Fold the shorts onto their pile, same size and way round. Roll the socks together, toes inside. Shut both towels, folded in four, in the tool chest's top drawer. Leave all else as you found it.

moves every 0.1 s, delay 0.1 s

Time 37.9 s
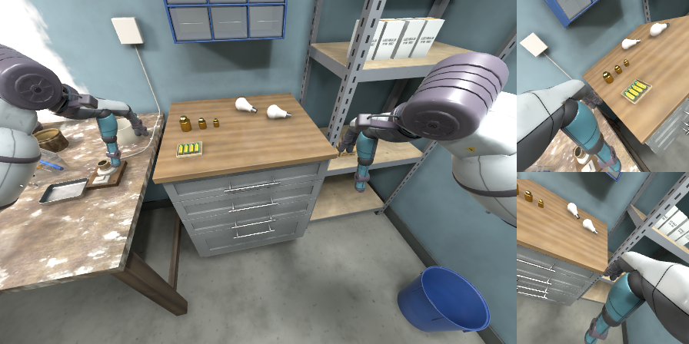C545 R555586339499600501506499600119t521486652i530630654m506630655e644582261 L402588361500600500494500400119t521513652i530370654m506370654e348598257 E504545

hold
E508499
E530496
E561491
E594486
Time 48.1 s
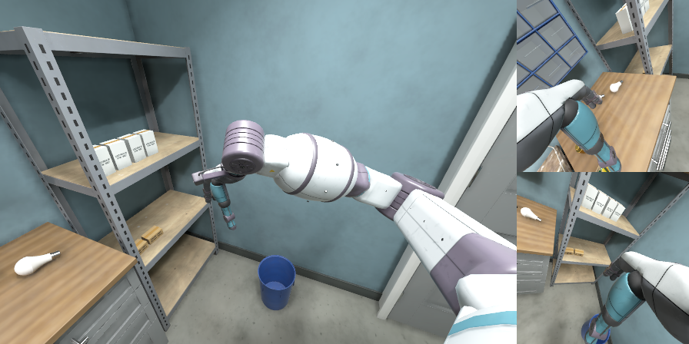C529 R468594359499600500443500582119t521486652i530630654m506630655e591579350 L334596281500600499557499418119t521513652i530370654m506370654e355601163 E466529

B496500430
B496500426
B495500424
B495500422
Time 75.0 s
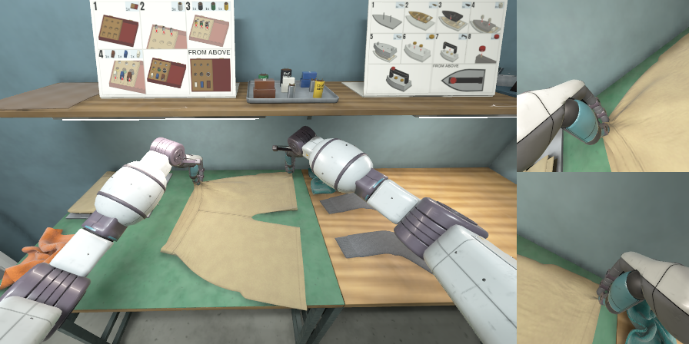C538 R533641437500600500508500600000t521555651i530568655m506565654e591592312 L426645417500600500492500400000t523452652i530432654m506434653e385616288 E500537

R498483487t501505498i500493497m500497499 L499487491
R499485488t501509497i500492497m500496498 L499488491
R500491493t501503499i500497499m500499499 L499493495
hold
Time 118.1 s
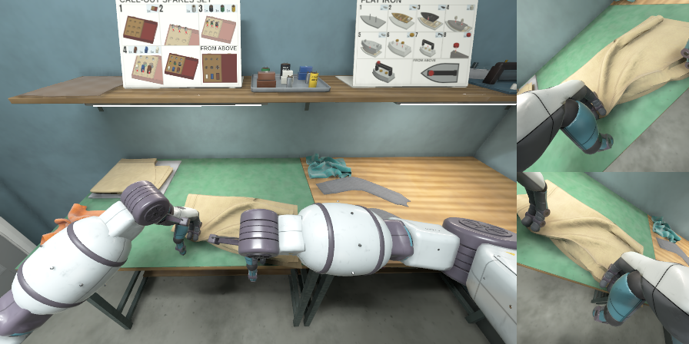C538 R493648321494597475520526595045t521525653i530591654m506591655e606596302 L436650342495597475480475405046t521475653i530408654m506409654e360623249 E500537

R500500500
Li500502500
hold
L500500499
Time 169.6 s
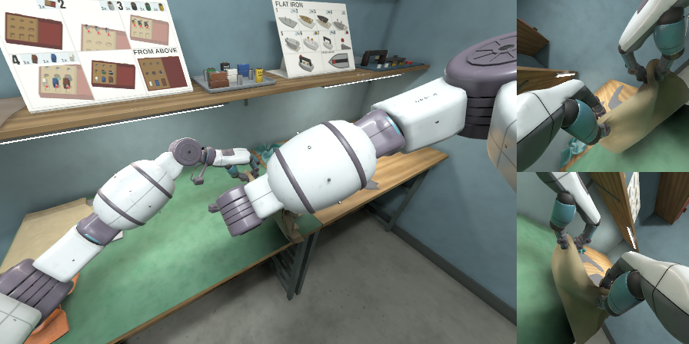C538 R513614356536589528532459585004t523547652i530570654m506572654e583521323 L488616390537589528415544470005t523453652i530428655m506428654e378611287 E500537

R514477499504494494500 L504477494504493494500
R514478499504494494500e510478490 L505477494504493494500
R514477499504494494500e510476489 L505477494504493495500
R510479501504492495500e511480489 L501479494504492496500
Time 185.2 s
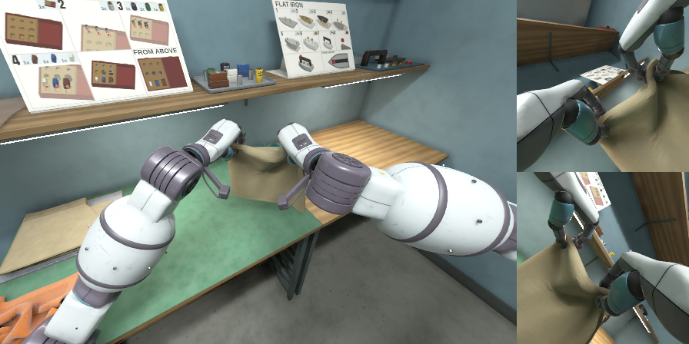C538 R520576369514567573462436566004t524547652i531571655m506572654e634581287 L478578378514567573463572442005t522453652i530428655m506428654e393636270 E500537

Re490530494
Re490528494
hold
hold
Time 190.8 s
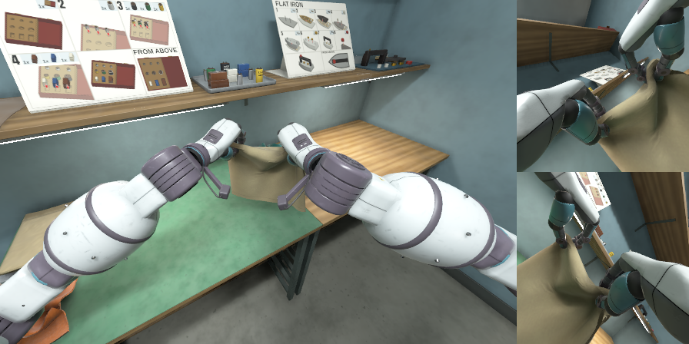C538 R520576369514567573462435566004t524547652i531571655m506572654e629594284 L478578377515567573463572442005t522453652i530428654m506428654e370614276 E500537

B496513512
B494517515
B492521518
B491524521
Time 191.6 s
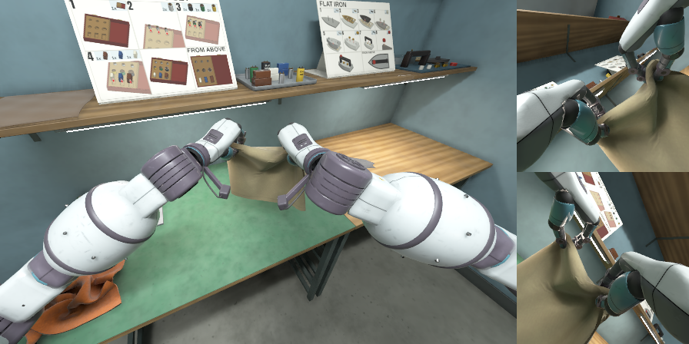C538 R520576369514567573462435566004t524547652i531571655m506572654e629594284 L478578377514567573463572442005t522453652i530428654m506428654e370614276 E500537

B486535532
B485536533
B485537534
B485538534
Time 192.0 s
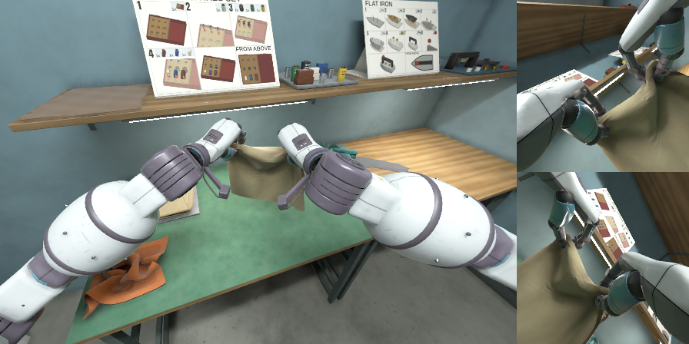C538 R520576369514567573462436566004t524547652i531571655m506572654e629594284 L478578377515566573463572442005t522453652i530428654m506428654e370614275 E500537

B485538534
B486537533
B486536533
B486535532
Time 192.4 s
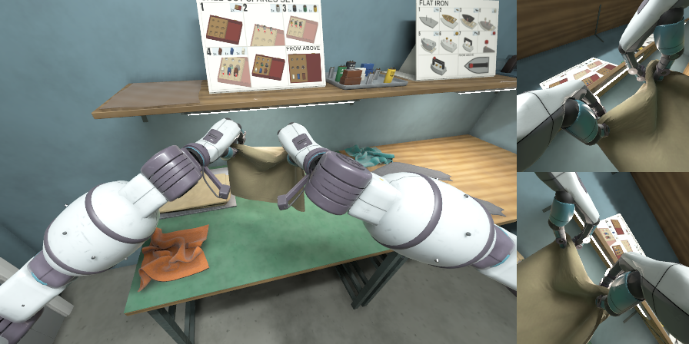C538 R520576369514567573462436566004t524547652i531571655m506572654e629594284 L478578377515566573463572442005t522453652i530428654m506428654e370614276 E500537

B487534530
B488532528
B489529526
B490526523
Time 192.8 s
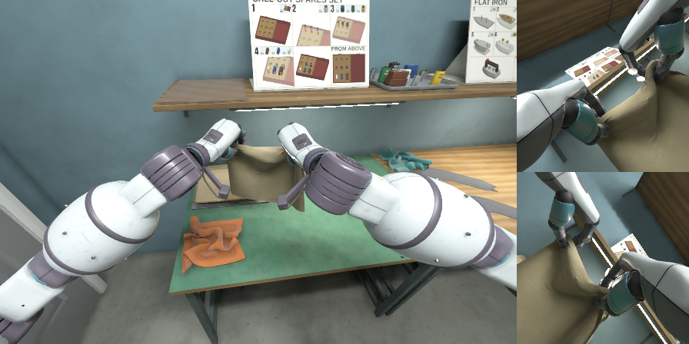C538 R520576369514567573462436566004t524547652i531571655m506572654e629594285 L478578377515566573463572442005t522453652i530428654m506428654e370614276 E500537

B491523521
B492519518
B494516514
B496513511
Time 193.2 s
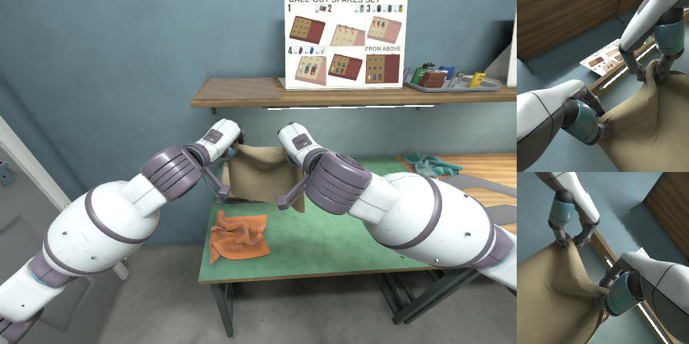C538 R520576369514567573462436566003t524547652i531571655m506572654e629594285 L478578377515566573463572442005t522453652i530428654m506428654e370614276 E500537

B497509508
hold
hold
hold
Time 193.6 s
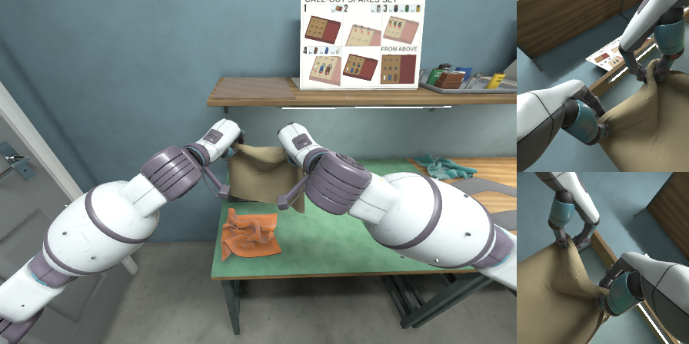C538 R521576369514567573462436566003t524547652i531571655m506572654e630594284 L479578377515566573463572442005t522453652i530428654m506428654e371614276 E500537

hold
hold
hold
hold
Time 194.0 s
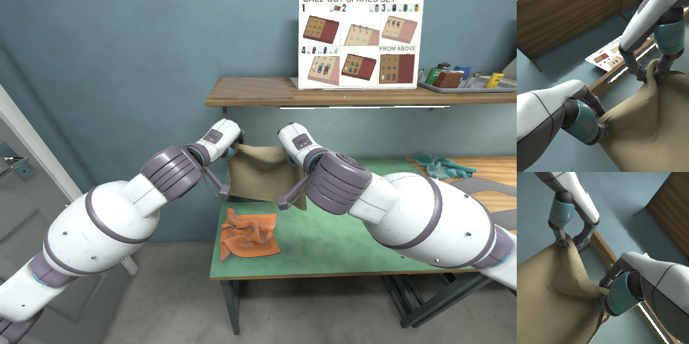C538 R520576369514567573462435566003t524547652i531571655m506572654e629594284 L478578377515566573463572442005t522453652i530428654m506428654e370614276 E500537

hold
hold
R500500500500500500500 L500500500
hold
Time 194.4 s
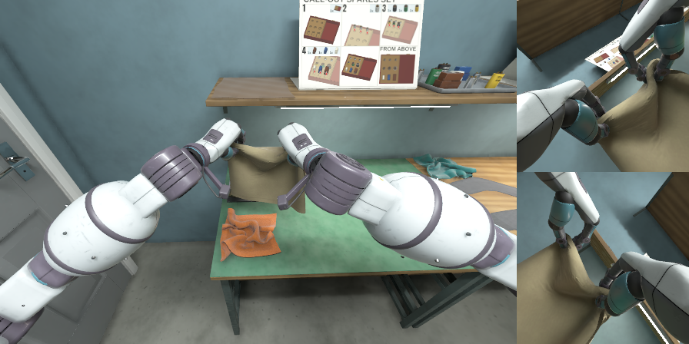C538 R520576369514567573462435566003t524547652i531571655m506572654e629594284 L478578377515566573463572442005t522453652i530428654m506428654e370614276 E500537

hold
hold
R501500500
hold
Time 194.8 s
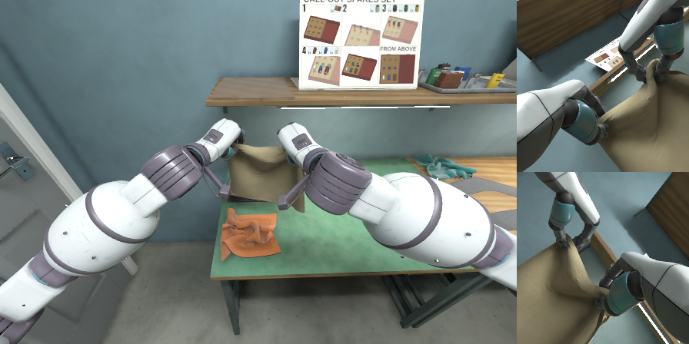C538 R520575369514567573462435566003t524547652i531571655m506571654e629594284 L479578377514566573463572442005t522453652i530428654m506428654e370614276 E500537

hold
hold
hold
hold
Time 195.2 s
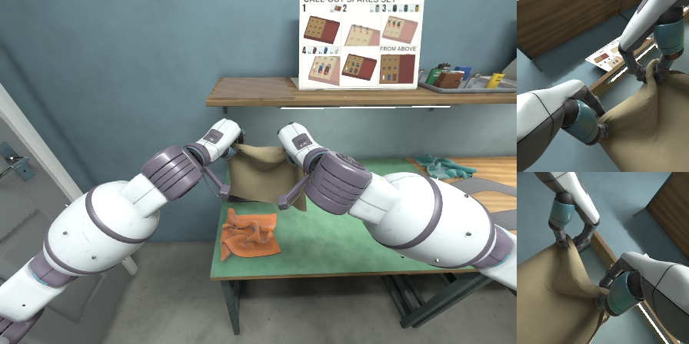C538 R520575369514567573462435566003t524547652i531571655m506571654e629594284 L479578377514566573463572442005t522453652i530428654m506428654e370614276 E500537

hold
hold
hold
hold
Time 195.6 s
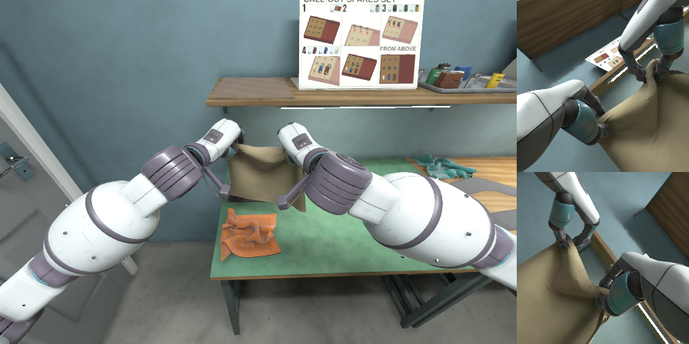C538 R520575369514567573462435566003t524547652i531571655m506571654e629594284 L479578377514566573463572442005t522453652i530428654m506428654e370614276 E500537

hold
hold
hold
hold
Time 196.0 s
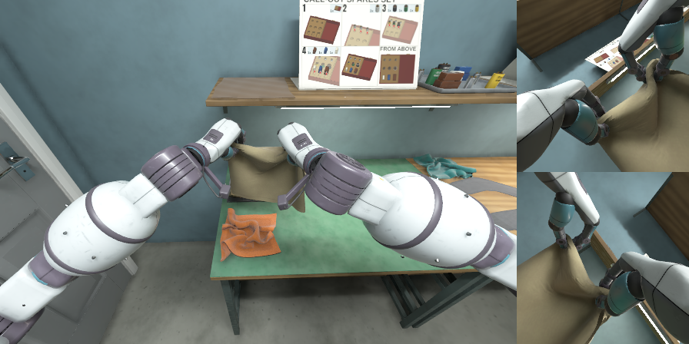C538 R520575369514567573462435566003t524547652i531571655m506571654e629594284 L479578377514566573463572442005t522453652i530428654m506428654e370614276 E500537

hold
hold
hold
hold
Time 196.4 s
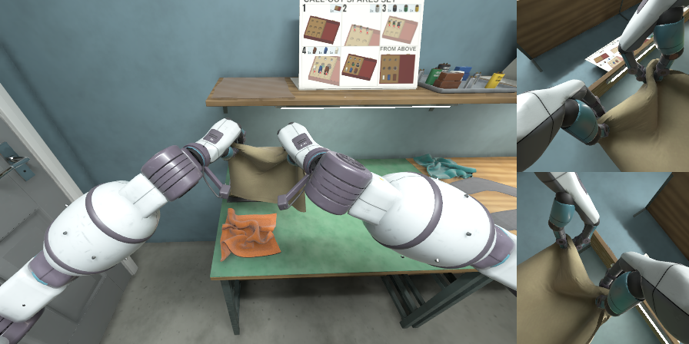C538 R520575369514567573462435566003t524547652i531571655m506571654e629594284 L479578377514566573463572442005t522453652i530428654m506428654e370614276 E500537

hold
hold
hold
hold
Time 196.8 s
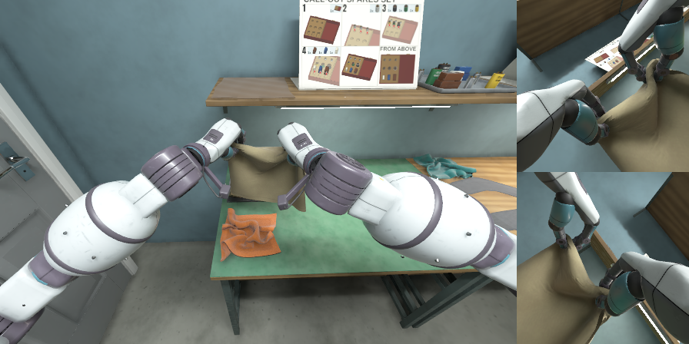C538 R520575369514567573462435566003t524547652i531571655m506571654e629594284 L479578377514566573463572442005t522453652i530428654m506428654e370614276 E500537

R499505505503497500500 L497504501503497500500
R498509510507494499500 L495508502507494499500
R498511513508494499500 L495511502508493499500
R497510513508493500500 L495510502508493500500
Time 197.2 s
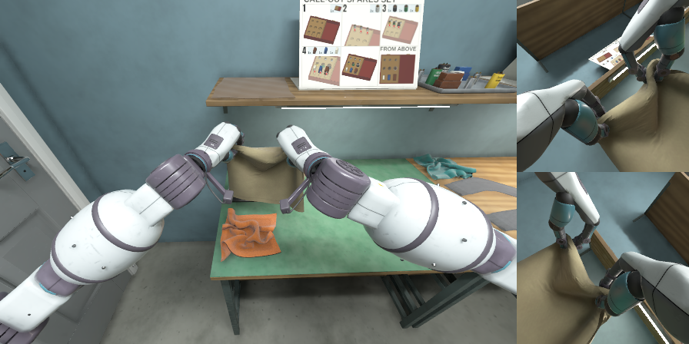C538 R519577372510562578458432560003t524547652i531571655m506571654e631595282 L477580378511562578466576445005t522453652i530428654m506428654e372618273 E500537

R497510513508493500500 L495511502508493500500
R498511513508493499500 L495511502508492500500
R498511513509493499500 L495510502508492500500
R498511513508493500500e503506490 L496509504508493500500
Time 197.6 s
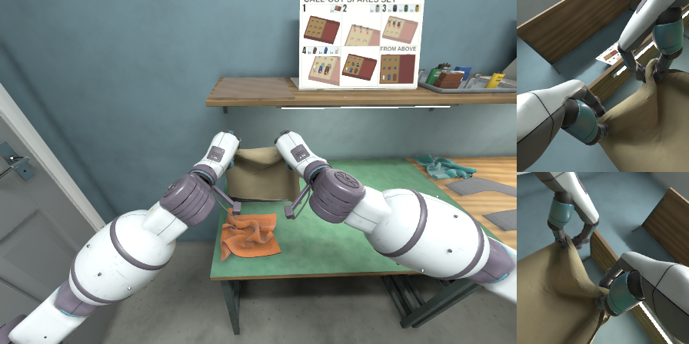C538 R517581378503552585452426547003t524548652i531571655m506572654e633598277 L475584379503552585472582450005t522453652i530428654m506428654e378629266 E500537

R499507517505496500500m501491496e500503497 L497507511505496500500
R500504521e495502504 L498504518503498500500
R500503522501500500500e493502507 L498501521
R500503522e493502508 L499502522
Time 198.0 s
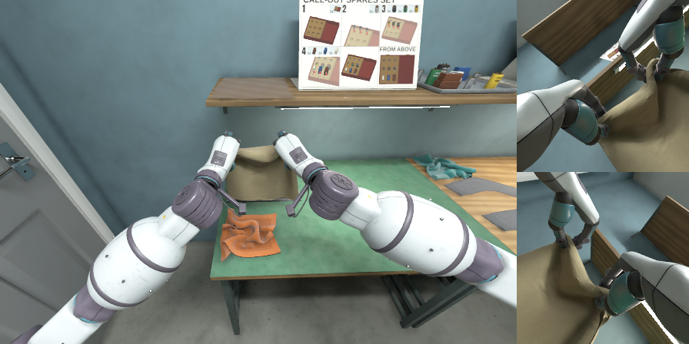C538 R516584386498547588449423540003t524548652i531571655m506571655e633600276 L474586385498546589475586455004t522453652i530428654m506428654e384635264 E500537

R501502522501500500500e493501508 L499501522
R501502522 L499501521
R501502522 L499501521501500500500e503496510
R501502522 L499501521
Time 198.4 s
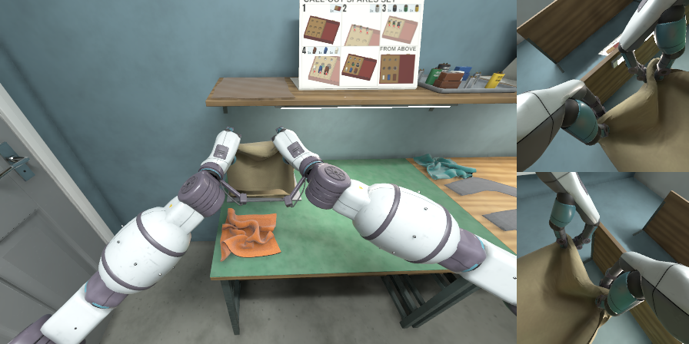C538 R516585395498546589449423539003t524548652i531571655m506571655e630601279 L473587394498546589475586455004t522453652i530428654m506428654e387634268 E500537

R501502522501500500500 L499501522
R501502522 L499500522
R501502522 L499500521501501500500
R501501523501501500500e491499509 L499500521
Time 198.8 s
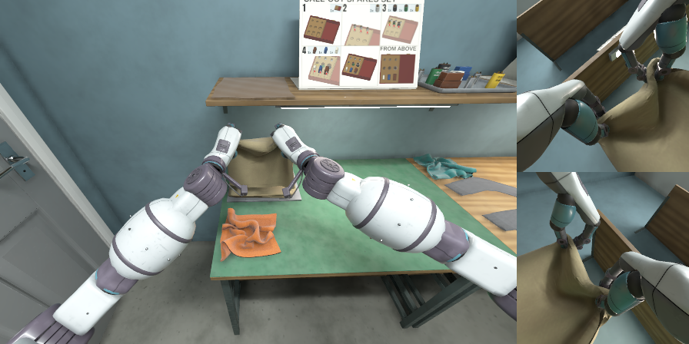C538 R516585404498545589449423538003t524548652i531571655m506571655e626601282 L473588404498545589475586456004t522453652i530428654m506428654e389632273 E500537

R500501522e491499509 L499501521501500500500
R501501522e491501509 L499501522
R501503522e491502508 L499502522
R501502522501500500500e490501509 L499500521
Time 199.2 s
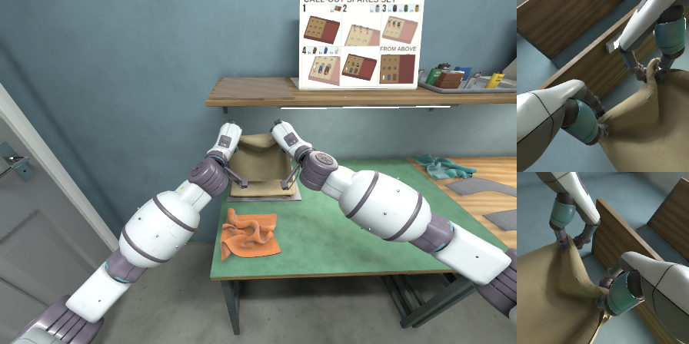C538 R516586414498545589449423538003t524548652i531571655m506571655e622601286 L473589413498544590475586456004t522453652i530428654m506428654e393631277 E500537

R501501522e490500509 L499499521501500499500
R501501521e490500509 L499500521
R501499521e490499509 L499499521
R501501521e490498509 L499499520
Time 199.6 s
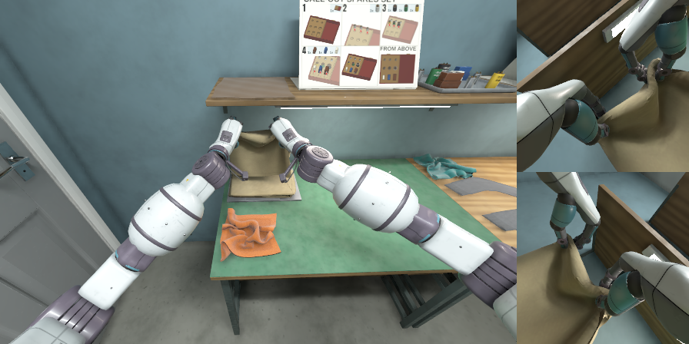C538 R515586423498544590449422537003t524548652i531571655m506571655e618601290 L473589422498544590475587457004t522453652i530428654m506428654e396630281 E500537

R501501522e489498510 L499499520
R501500522e489498510 L499499521
R501500521e489498510 L499499521
R501501521e489499509 L499498521
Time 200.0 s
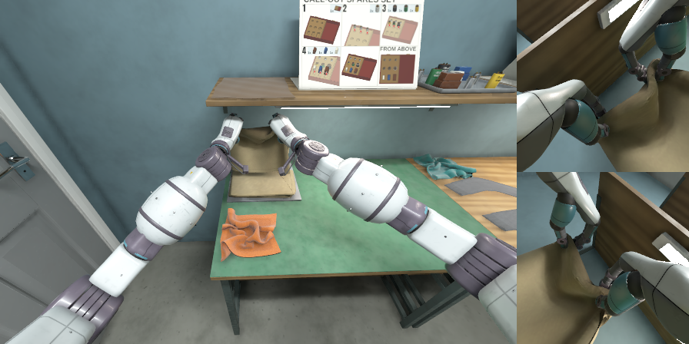C538 R515587432498544590449422537003t524548652i531571655m506571655e613601295 L473589432498544590475587457004t522453652i530428654m506428654e400627286 E500537

R500501521e488499510 L499499520
R501500521e488498510 L499499521
R501500521e487498510 L499498521
R501500521e487498509 L499498520
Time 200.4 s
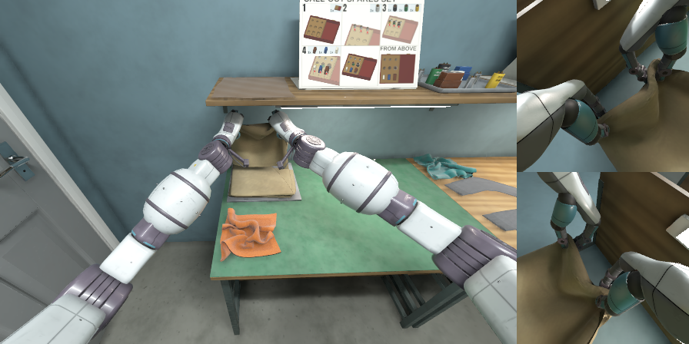C538 R515587441498544590449422537003t524548652i531571655m506571655e608599299 L473589441498544590475587457004t522453652i530428654m506428654e404625291 E500537

R501500521e486498510 L499499520
R500500521e486497510 L499499521
R501501521 L499499521
R501501520 L499498520
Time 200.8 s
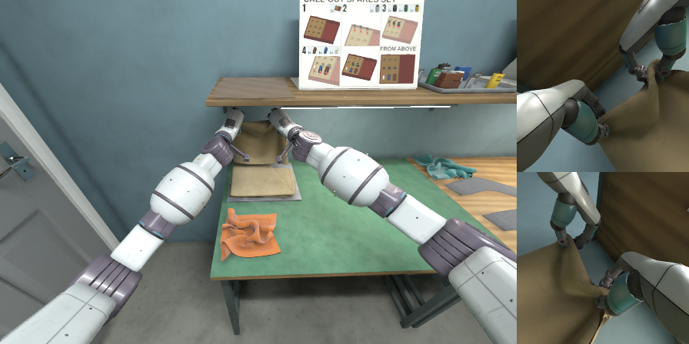C538 R515587450498544590449422537003t524548652i531571655m506571655e603598303 L473590450498544590475587457004t522453652i530428654m506428654e409622296 E500537

R501500512 L499499512
hold
R501499500
hold
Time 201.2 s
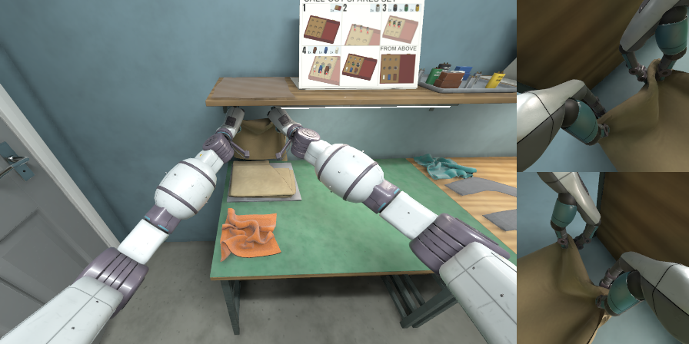C538 R515587454498544590449422537003t524548652i531571655m506571655e599598305 L473590454498544590475587457004t522453652i530428654m506428654e412620298 E500537

hold
hold
hold
hold
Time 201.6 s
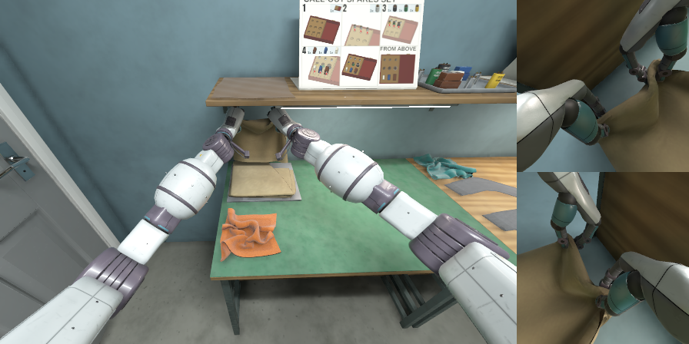C538 R515587454498544590449422537003t524548652i531571655m506571655e599598305 L473590454498544590475587457004t522453652i530428654m506428654e412620298 E500537

hold
hold
L499498500
hold
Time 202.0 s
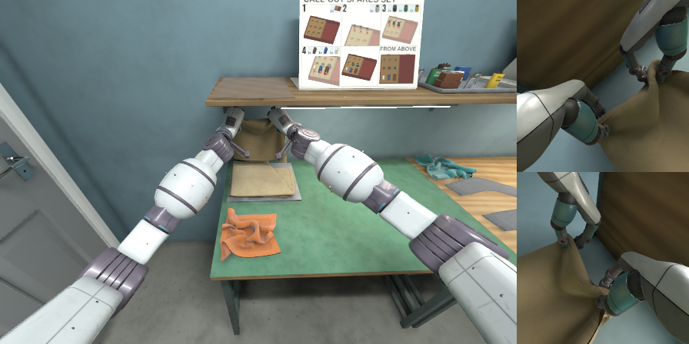C538 R515587455498544590449422537003t524548652i531571655m506571655e599598305 L473590454498544590475587457004t522453652i530428654m506428654e412620299 E500537

hold
hold
hold
hold
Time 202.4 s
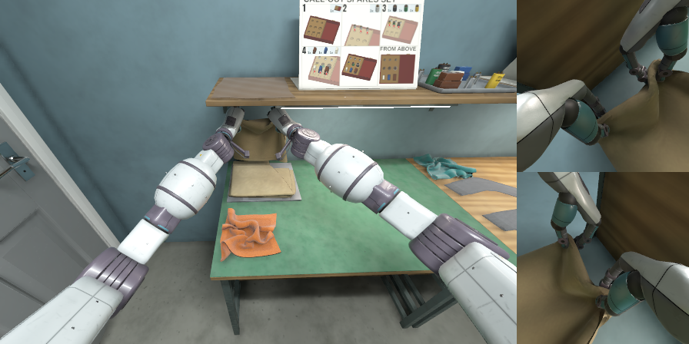C538 R515587455498544590449422537003t524548652i531571655m506571655e599598305 L473590454498544590475587457004t522453652i530428654m506428654e412620299 E500537

hold
hold
hold
hold
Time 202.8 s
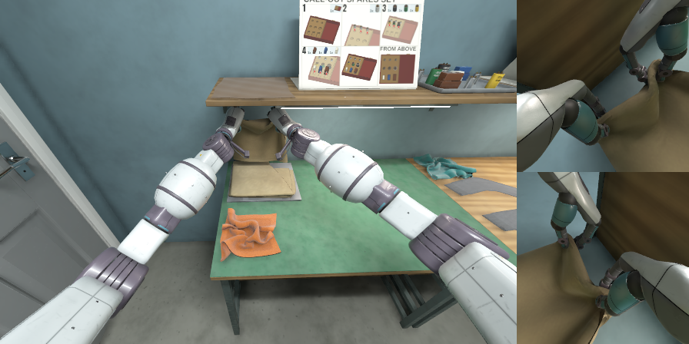C538 R515587455498544590449422537003t524548652i531571655m506571655e599598305 L473590454498544590475587457004t522453652i530428654m506428654e412620299 E500537

hold
hold
hold
hold
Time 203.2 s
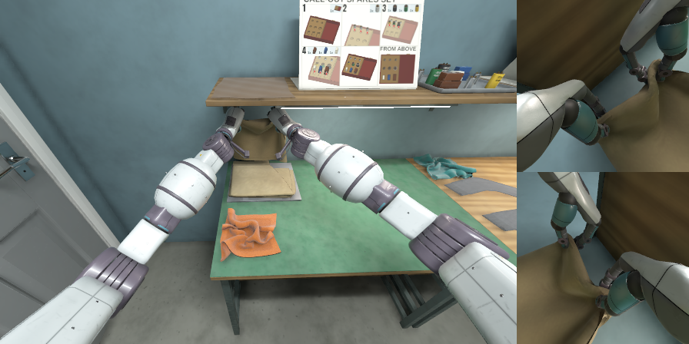C538 R515587455498544590449422537003t524548652i531571655m506571655e599598305 L473590454498544590475587457004t522453652i530428654m506428654e412620299 E500537

hold
hold
hold
hold
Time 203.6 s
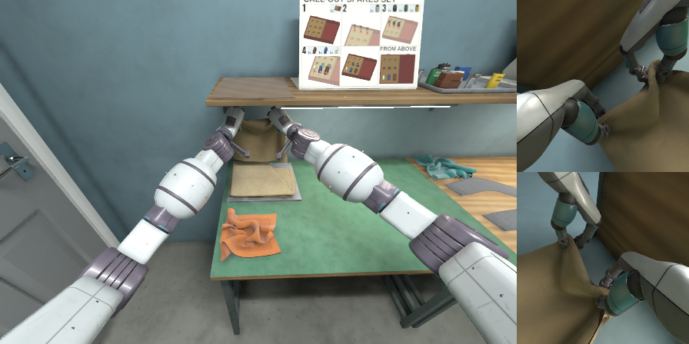C538 R515587455498544590449422537003t524548652i531571655m506571655e599598305 L473590454498544590475587457004t522453652i530428654m506428654e412620299 E500537

hold
hold
hold
hold
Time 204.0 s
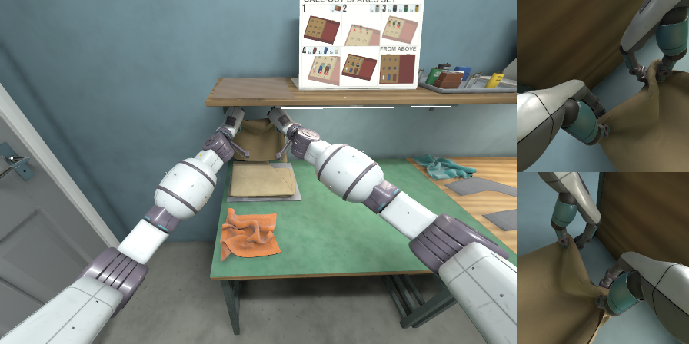C538 R515587455498544590449422537003t524548652i531571655m506571655e599598305 L473590454498544590475587457004t522453652i530428654m506428654e412620299 E500537

hold
hold
hold
hold
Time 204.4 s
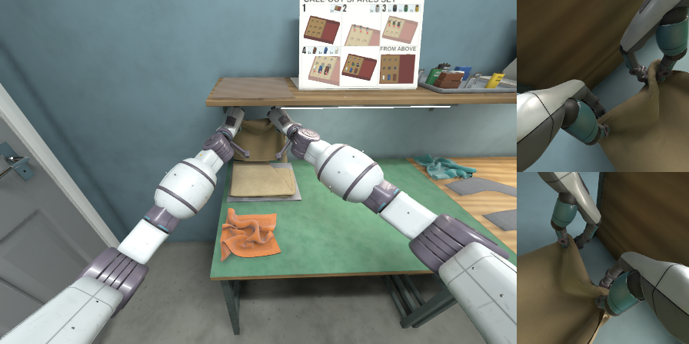C538 R515587455498544590449422537003t524548652i531571655m506571655e599598305 L473590454498544590475587457004t522453652i530428654m506428654e412620299 E500537

hold
hold
hold
hold
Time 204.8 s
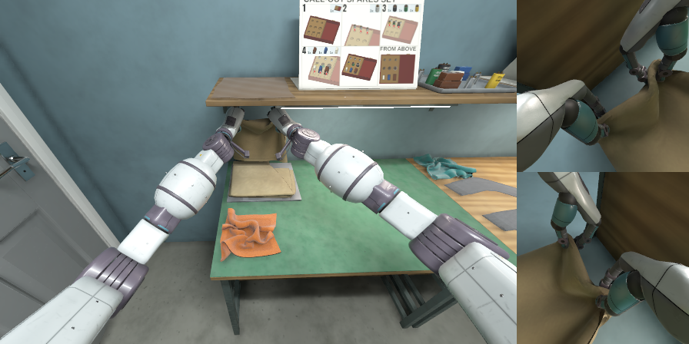C538 R515587455498544590449422537003t524548652i531571655m506571655e599598305 L473590454498544590475587457004t522453652i530428654m506428654e412620299 E500537

hold
hold
hold
hold
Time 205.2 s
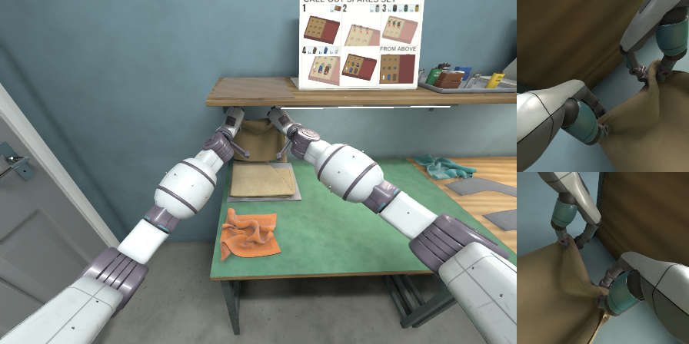C538 R515587455498544590449422537003t524548652i531571655m506571655e599598305 L473590454498544590475587457004t522453652i530428654m506428654e412620299 E500537

R501506498 L499504497
R501512495499500500500 L499510495499500500500
R501515494 L499514495
R501513494499501500500 L499512494499500500500e495504494
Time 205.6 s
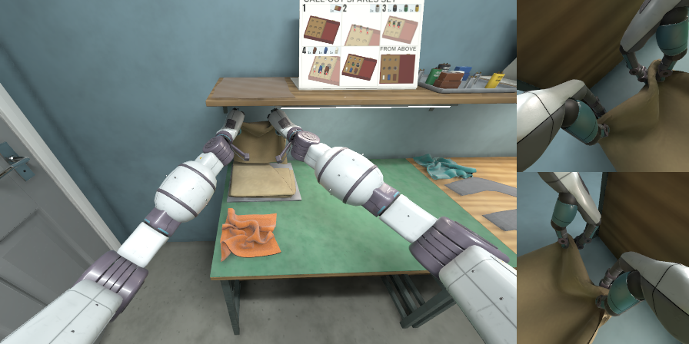C538 R515590453498545589449423537003t524548652i531571655m506571655e599599304 L472593453498545589475586456004t522453652i530428654m506428654e412621297 E500537

R501514492498501500500 L499513491498500500500
R500511490497500500500 L498510490498500500500
R501511488497500500500 L499510489497500500500
R502511488497500500500 L500509488497500500500
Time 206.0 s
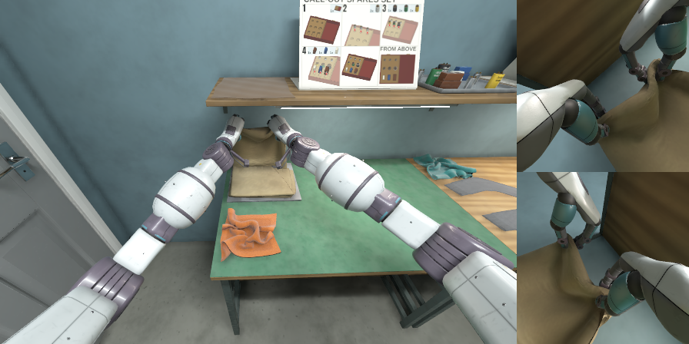C538 R515597449498548588449424540003t524548652i531571655m506571654e602602302 L473599448498548588475585454004t522453652i530428654m506428654e409624294 E500537

R502512489497500500500 L500511488497500500500
R501512489497501500500 L500511489497500500500
R500512489497500500500e509498496 L499510489497500500500
R501511489497500500500 L499510489497500500500
